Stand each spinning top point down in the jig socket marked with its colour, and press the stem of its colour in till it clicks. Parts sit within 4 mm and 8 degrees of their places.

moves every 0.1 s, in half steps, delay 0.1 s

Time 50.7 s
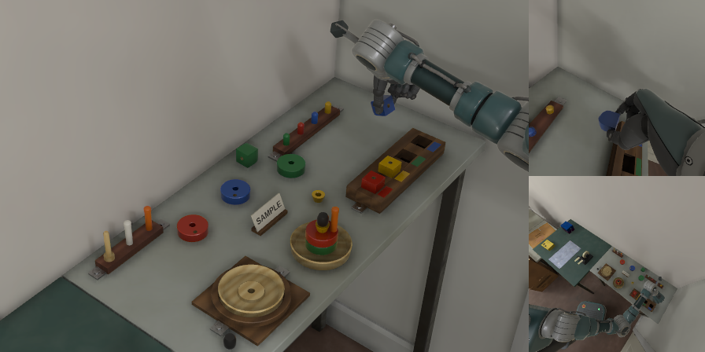C539 R563747609494600505564500577015t515526624i515568625m506545562r490543556l478541551e613708531

R510498492489470483500
R510498492488470481500
R510498492490468480500
R510498492490468480500e518478514
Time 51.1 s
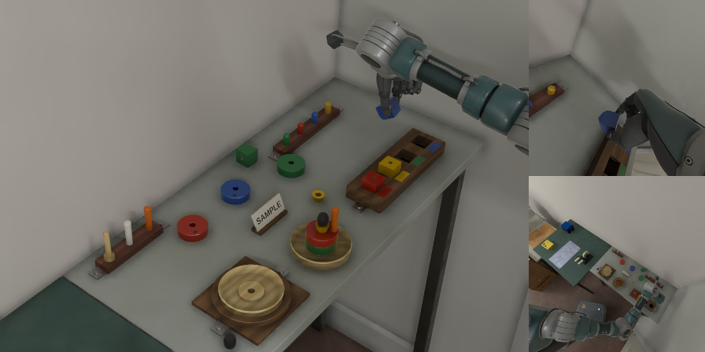C539 R565747608509599496543500590015t515526624i515568625m506545562r490543556l478541551e616705533

R511498489492468479500
R511498489492468479500
R508500488494468479500
R509498490496470478500
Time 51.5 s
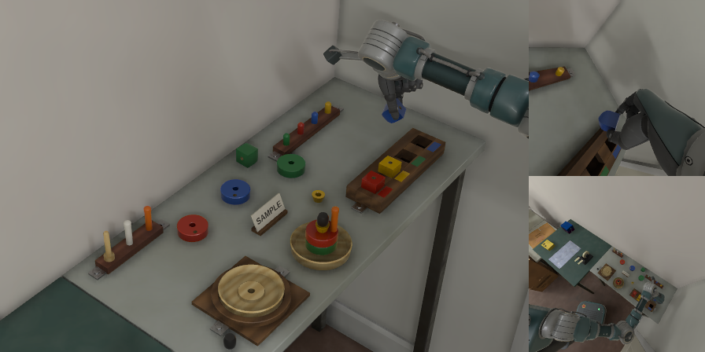C539 R568747606523597494523500597015t515526624i515568625m506545562r490543556l478541551e620701535

R511500489498470477500
R510500488498468477500
R510500488500468477500
R510498488500468478500
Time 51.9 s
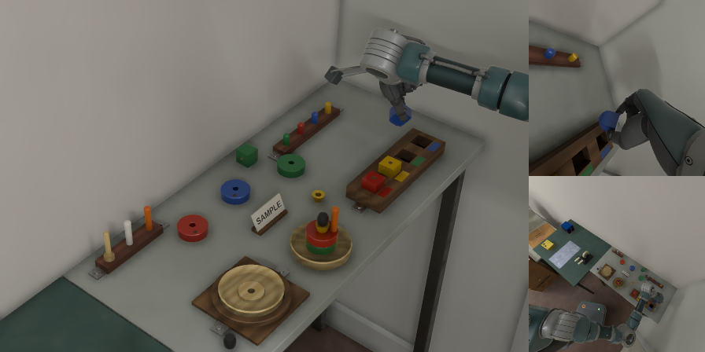C539 R571748604542591501498500600015t515526624i515568625m506545562r490543556l478541551e624698537

R510498488502468478500
R510500488502468478500
R510502488505470479500e522476507
R509500486505470479500
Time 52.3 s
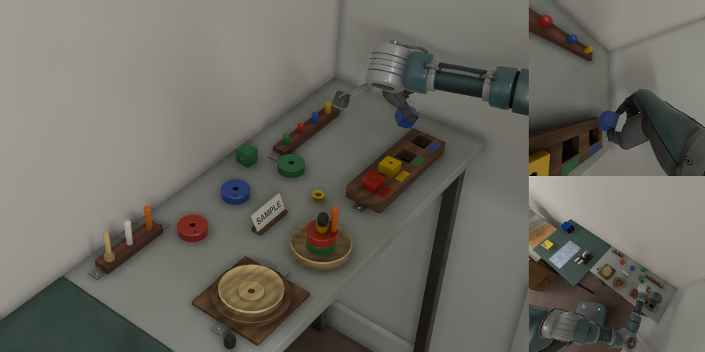C539 R573748603554583514476500597015t515526624i515568625m506545562r490543556l478541551e629694537

R511498485507468478500
R511502485509468479500
R514502486510468481500
R512502487510468481500
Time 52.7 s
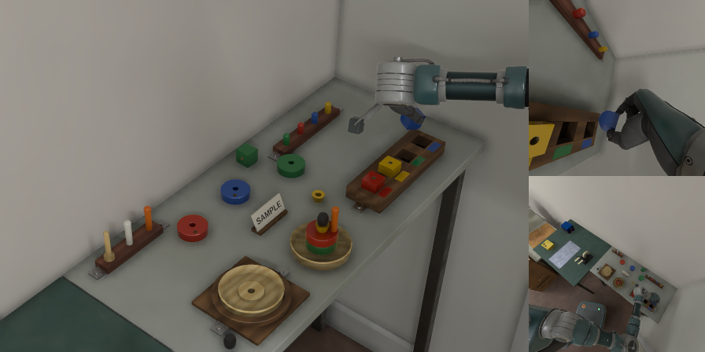C539 R575748601560575529457500590015t515526624i515568625m506545562r490543556l478541551e634689538

R512500487512468480500
R511502485512468480500
R513504484512468482500
R514506486515468483500e525476499
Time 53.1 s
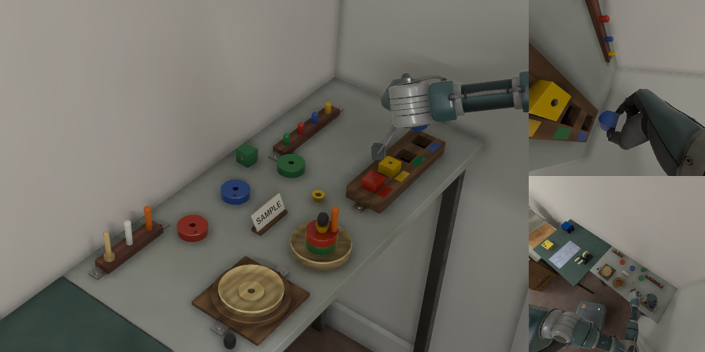C539 R578748599561563549437500578015t515526624i515568625m506545562r490543556l478541551e640685537

R512510487514472486500
R509514490513476489500
R506516493510484492500
R505510496505492496500
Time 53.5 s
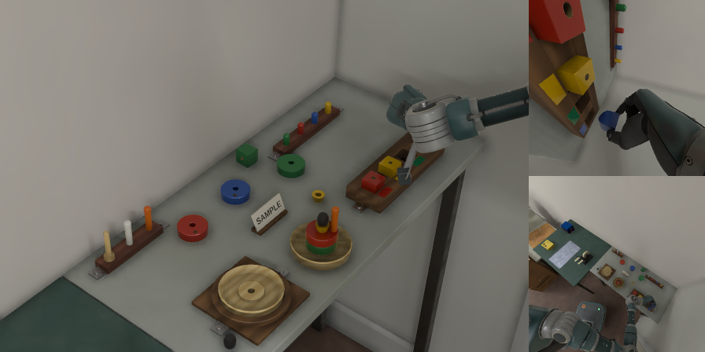C539 R580750598555551566423500564015t515526624i515568625m506545562r490543556l478541551e643683537

hold
R501500497
R501500497500500500500
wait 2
R500510500502500499500
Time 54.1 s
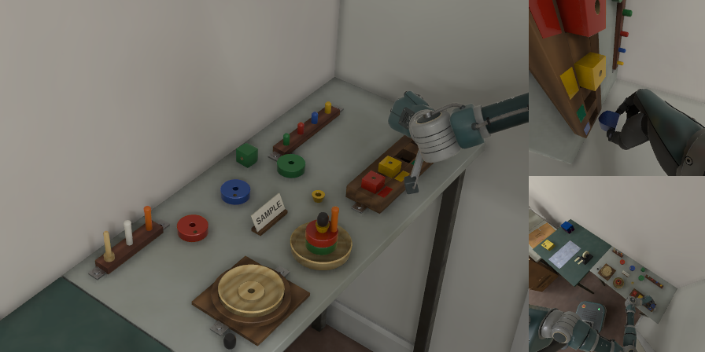C539 R580751598554550567422500563015t515526624i515568625m506545562r490543556l478541551e644683536

R502522499504502500500
R502528499
R499526498
R499522498
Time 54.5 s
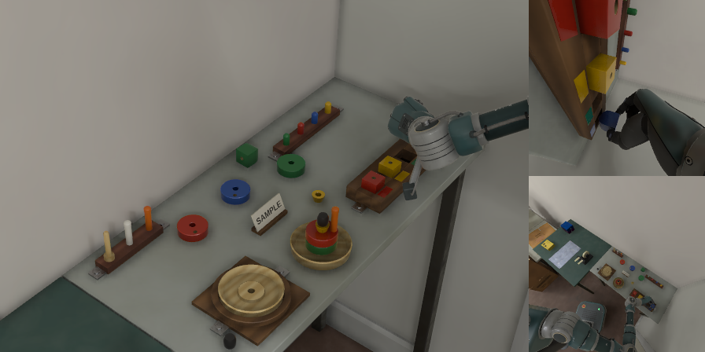C539 R580755598555549568423499564015t515526624i515568625m506545562r490543556l478541551e642687535

R501518497
R501512497
R500508500
R500504500
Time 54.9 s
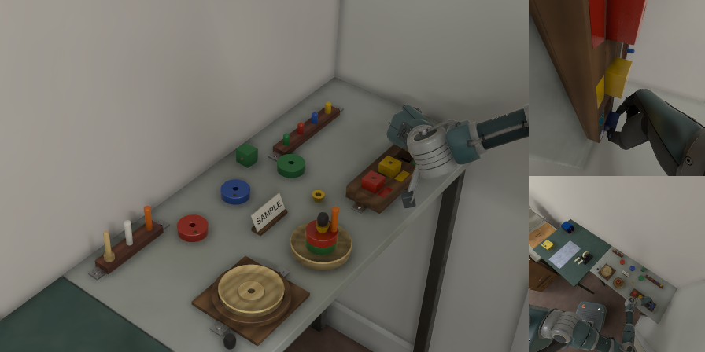C539 R580759598555549568423499563015t515526624i515568625m506545562r490543556l478541551e641689535

R501502497
R501500497
hold
hold
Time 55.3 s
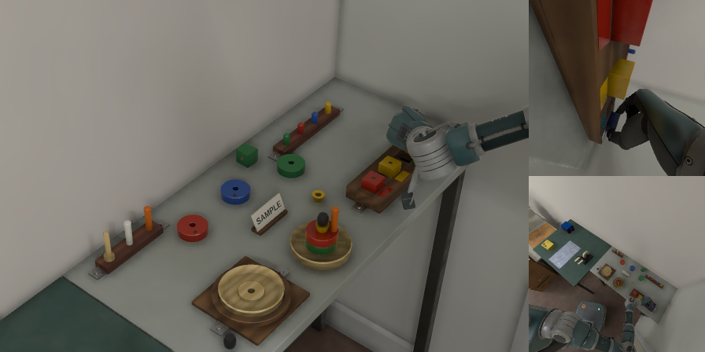C539 R580759598555549568423499563015t515526624i515568625m506545562r490543556l478541551e641689534

Rt500506499i501494499
Rt501500500i500499500
Rt500499500i500501500
Rt500498500i500502500
Rt500498500i500502500
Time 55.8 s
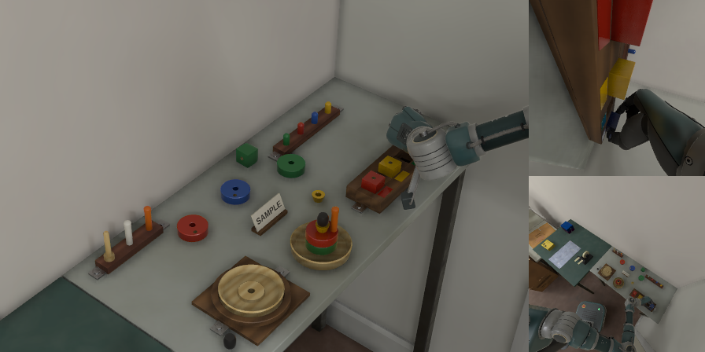C539 R580759598555549568423499563018t515524625i515570625m506545562r490543556l478541551e641689534

Rt500497500i500503500
Rt500492500i500508500m500499504r500499504l500499502
Rt500492500m500498507l500498505
Rm500498508r500498507l500499504
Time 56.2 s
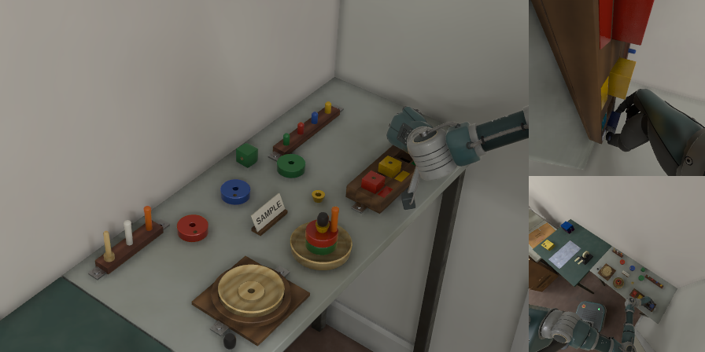C539 R580760598555549568423499563027t515518625i515577626m507544566r490542559l478540553e641689534

Rm500499507
Rm500500505r500500503l500500502
Rr500500502
R499486498m500501502r500500502
